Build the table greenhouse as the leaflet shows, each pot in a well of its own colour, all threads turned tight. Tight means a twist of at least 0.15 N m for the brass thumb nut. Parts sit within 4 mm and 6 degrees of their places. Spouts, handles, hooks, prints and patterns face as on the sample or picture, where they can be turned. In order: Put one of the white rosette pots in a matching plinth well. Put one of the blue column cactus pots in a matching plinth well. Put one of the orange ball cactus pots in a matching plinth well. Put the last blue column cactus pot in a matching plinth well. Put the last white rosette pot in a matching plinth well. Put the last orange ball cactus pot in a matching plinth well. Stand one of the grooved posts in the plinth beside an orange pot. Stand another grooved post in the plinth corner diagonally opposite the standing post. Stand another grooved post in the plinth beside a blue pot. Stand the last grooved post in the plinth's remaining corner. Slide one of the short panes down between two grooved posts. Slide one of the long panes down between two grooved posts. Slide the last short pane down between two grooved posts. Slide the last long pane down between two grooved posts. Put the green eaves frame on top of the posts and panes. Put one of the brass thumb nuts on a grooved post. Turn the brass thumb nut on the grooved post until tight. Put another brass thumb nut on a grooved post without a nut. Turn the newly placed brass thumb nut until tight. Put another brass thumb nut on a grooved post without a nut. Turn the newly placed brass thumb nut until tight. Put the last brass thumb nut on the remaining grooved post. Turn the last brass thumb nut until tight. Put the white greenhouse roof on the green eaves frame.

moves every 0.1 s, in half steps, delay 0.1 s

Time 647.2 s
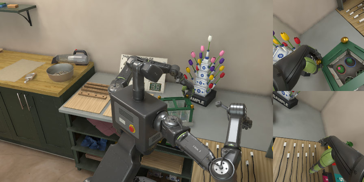C532 R628705471499600500574501567096t515488623i521606624m504606625r487607622l472604602e582685392 L588729591499600500401499516014t514467624i525439625m505438625r490457556l478458551e492675615

L499498502t497476490i497512496
L499498502501504498500
hold
hold
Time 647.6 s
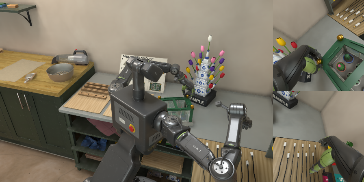C532 R628705471499600500574501567096t515488623i521606624m504606625r487607622l472604602e581685392 L588729591500600500403500525014t514467624i525439625m505438624r490457556l478458551e492675615

L501498503500494500500t498482494i498510497m500509497
L501498503500484500500t499494498i499503499m500503499
L501498503500462500500t500501500i500499500m500499500
L499500502500438500500t500503500i500496500m500497500
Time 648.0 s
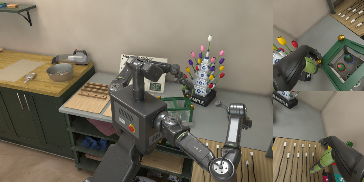C532 R628705471499600500574501567096t515488623i521606624m504606625r487607622l472604602e581685392 L588729591500600500401500516015t514468624i525439625m505438625r490457556l478458551e492673615

L499498502500424500500t500504500i500494500m500495500
L500498500500414500500t501506500i499495500m501494500r500501502l501502502
L499498497501410498500i499497500m501497500r500502506l500501503
L498498499501404498500t501502500i499499500r500501504l501502506
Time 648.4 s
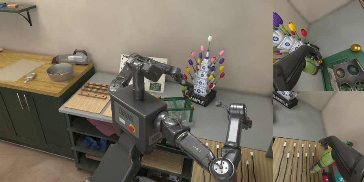C532 R629705472499600500574501567096t515488623i521606624m504606625r487607622l472604602e581685392 L588729592499600500409499459027t514473624i525432625m506432625r490458557l478459552e498666611

L498498499500400500500
L498498499500398500500r500500502l500500503
L499498497500396500500l500500502e581496443
L499498497500396500500r500500502
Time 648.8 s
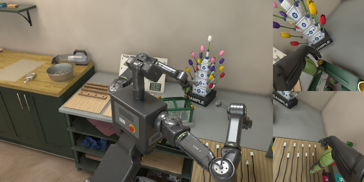C532 R629705472499600500574501567096t515488623i521606624m504606625r487607622l472604602e582685392 L589729592500600500451500413028t515475624i524432625m506432625r490459561l479461557e509664604

L498498499500396500500r500500502
L496500498497396501500r500500502l501500501e570526438
L498498499497398501500r500500502
L498500499500396500500m500500501
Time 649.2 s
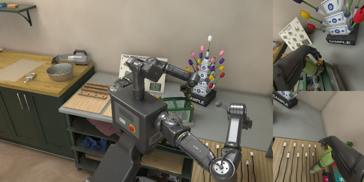C532 R629705471499600500574501567096t515488623i521606624m504606625r487607622l472604602e582685392 L589729592500600500527500404029t515475624i524432625m506432625r490459564l478461559e524667592

L496502498500404500500r500501501e553526431
L496500498500440500500r500501501
L497492501
hold
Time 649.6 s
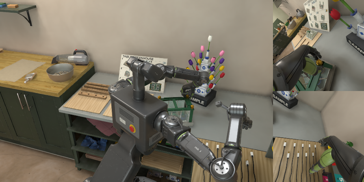C532 R629705471499600500574501567096t515488623i521606624m504606625r487607622l472604602e582685392 L589729592499600501580501440028t515475624i524432625m506432626r490460566l479461559e534673579

L495498502498500499500
hold
L498498499500502500500t500495500i500504500m500506500
L499498497500506500500
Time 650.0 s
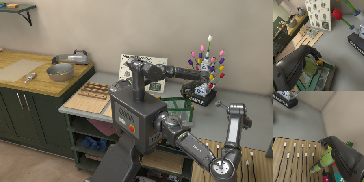C532 R628705472499600500574501567096t515488623i521606624m504606625r487607622l472604602e582685392 L589729592500600500580500440028t515474624i524432625m506432626r490460566l479461559e534673580

L500498496500516500500t500495500i500504500
L497500497500550500500t500498499i499500500m500501499e479498534
L496498498501584498500t500497499i499500500m500502499r500500498l500500498
L497496501501598498500i499501499m500502498r500500497e450466557
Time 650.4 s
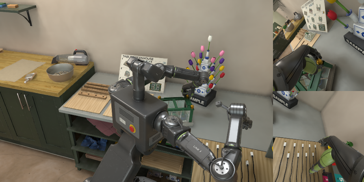C532 R629705471499600500574501567096t515488623i521606624m504606625r487607622l472604602e582685392 L589729591499600500561501421020t515470624i524435625m506436625r490460566l479461559e529671587

L498496499501600498500t500496499i500503499m500503499r500500497l500500497
L497498497500598500500i500502500r500500497
L496498498500600500500l500499498
L496498498500600500500t497497499r500499498l500499498
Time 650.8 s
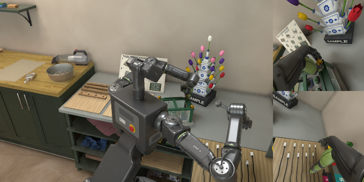C532 R629705472499600500574501567096t515488623i521606624m504606625r487607622l472604602e582685392 L589729591500600500492500400018t518470624i523436625m506437625r490460562l479461556e516666599

L496498498500602500500m500502500
L499498497500602500500m501501500e428506547
L499500497500600500500
L496498498500596500500
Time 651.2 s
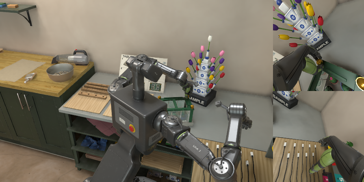C532 R628705472499600500574501567096t515488623i521606624m504606625r487607622l472604602e582685392 L589729591499600501425500433018t517470624i523437625m506437626r490459561l478460555e501667609

L498498499500594500500t496497500e446520529
L497498501500588500500
L497498501500582500500
L497498501500578500500
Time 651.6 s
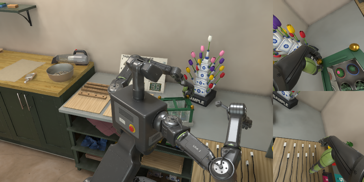C532 R628705472499600500574501567096t515488623i521606624m504606625r487607622l472604602e582685392 L589729591499600501401499487019t514470624i523436625m507437625r490459561l478460555e494671614

L497498501500578500500t501498499
L497498501500580500500e524574499
L496500500500584500500i500503499
L496500500500590500500m500499500
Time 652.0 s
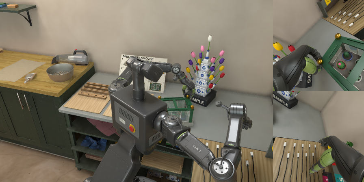C532 R629705472499600500574501567096t515488623i521606624m504606625r487607622l472604602e581685392 L589729591499600501414499550019t515470624i523435626m506438625r490459561l478460555e497686614

L494500498500598500500i500504499
L494500499500602500500m500501500
L496498500500580500500t500499500
L496498500500538500500
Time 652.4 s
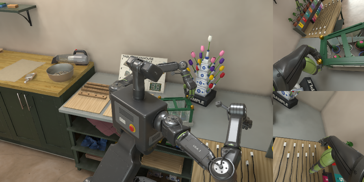C532 R629705471499600500574501567096t515488623i521606624m504606625r487607622l472604602e581685392 L590729591500600500466500594018t515469624i524436625m506438625r490459561l478460555e513689605

Li499502499
L495498502503502499500t499497499
hold
hold
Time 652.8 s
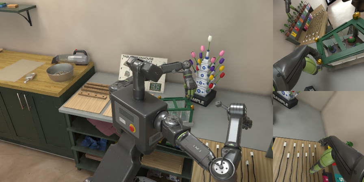C532 R628705472499600500574501567096t515488623i521606624m504606625r487607622l472604602e581685392 L589729591500600500476500597019t516470624i523436625m506437626r490459561l478460555e514688604

L497498503500494500500t500499500i500501500m500501499
L497498503500482500500t500500501i500501500m500501500
L497498503502450501500t500502500i500498500m500498500
L497498501502420501500t500504500i500496500m500497500e427498545
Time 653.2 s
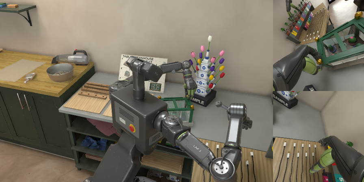C532 R629705471499600500574501567096t515488623i521606624m504606625r487607622l472604602e581685392 L589729591500600500470500595020t516470624i523436625m506436626r490459561l478460555e513689605

L496498500500406500500i500497500
L496496500499404497500t500502500
L499496497499410497500m500499500e442468523
L500496496499416497500i500501500m500498500r500500501l500500501
